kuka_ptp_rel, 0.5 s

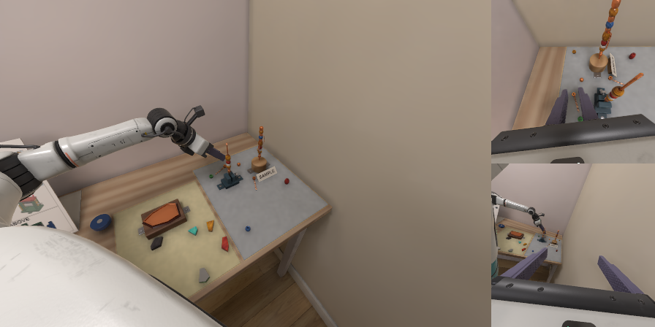R joints -5 70 82 120 -49 94 -17, 279 -334 488, 67 66 -34, 74 -62 26, 128. L joints 36 70 -40 102 -110 52 7, 565 372 79, 59 -20 -78, -32 -95 0, 27. Torso joints 347. Base. Head 28 43. Camera 144 39 520, 65 34 -68, 46 -89 0

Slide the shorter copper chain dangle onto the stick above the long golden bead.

L: PTP_REL {A1 -1.37, A2 -2.34, A3 -0.75, A4 -4.72, A5 2.52, A6 -4.24, A7 -7.66}
